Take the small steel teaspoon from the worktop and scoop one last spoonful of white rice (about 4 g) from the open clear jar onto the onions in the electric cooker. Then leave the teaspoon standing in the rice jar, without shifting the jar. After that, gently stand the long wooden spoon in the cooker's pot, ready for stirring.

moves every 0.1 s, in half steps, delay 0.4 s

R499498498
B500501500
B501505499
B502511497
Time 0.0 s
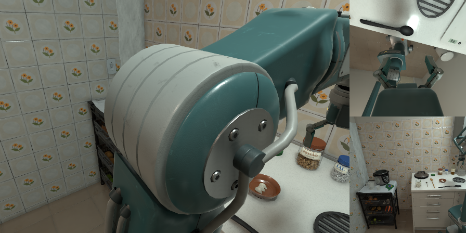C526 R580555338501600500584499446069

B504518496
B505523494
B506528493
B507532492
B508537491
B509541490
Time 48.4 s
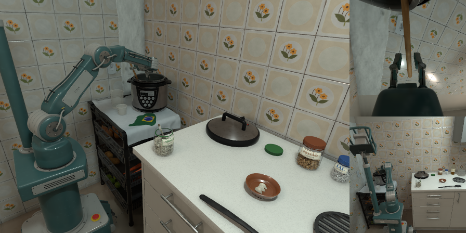C526 R439579604432525569439533428026

R520472450
R515464441
R508454433
R503450427
R502452429
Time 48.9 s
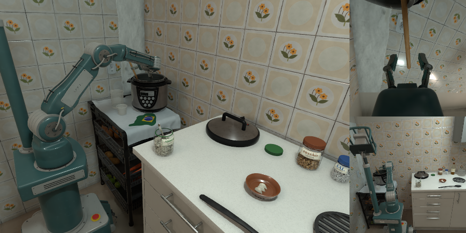C526 R444576597432526569439533428044

R501460438
R502468452
R502478470
R501488485
hold
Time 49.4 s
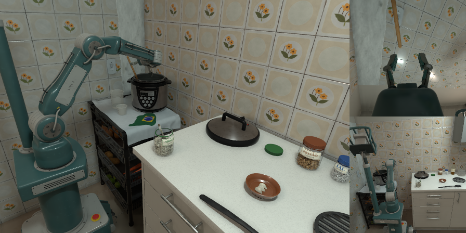C526 R446565579432525569439533428044

hold
hold
hold
hold
hold
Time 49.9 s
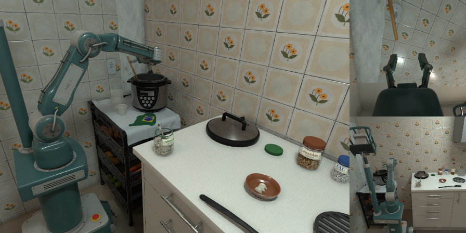C526 R446562574432526569439533428044

hold
hold
hold
hold
hold
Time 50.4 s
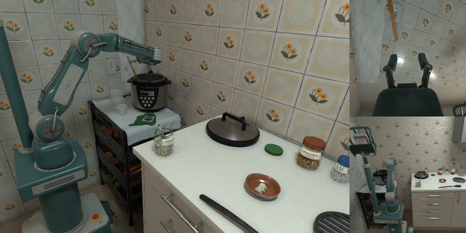C526 R446562574432526569439533428044

done
